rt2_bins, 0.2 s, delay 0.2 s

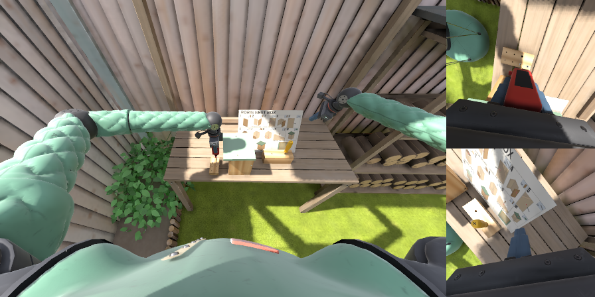R 803 -517 1064, 36 24 -90, 86 -45 23, 0. L 674 41 956, 1 -2 -100, 100 0 1, 42. Base. Head 0 52. Camera 139 -5 1643, 61 0 -79, 0 -100 0

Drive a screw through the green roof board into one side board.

0 128 128 128 128 128 128 255 128 128 143 128 128 128 179 128 128 128 128 128
